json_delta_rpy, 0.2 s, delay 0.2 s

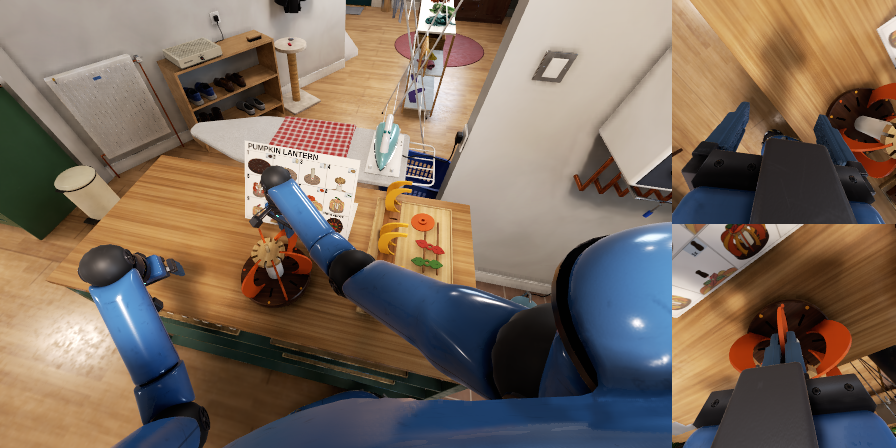R 637 -30 1019, 0 0 -100, -78 -63 0, 9. L 536 313 1089, 37 8 -93, 21 -98 0, 94. Base. Camera 101 -22 1740, 57 -18 -80, -30 -95 0

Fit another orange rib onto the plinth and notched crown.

{"right": {"position": {"x": -0.2, "y": 0.8, "z": -2.4}, "grip": 0.00}}
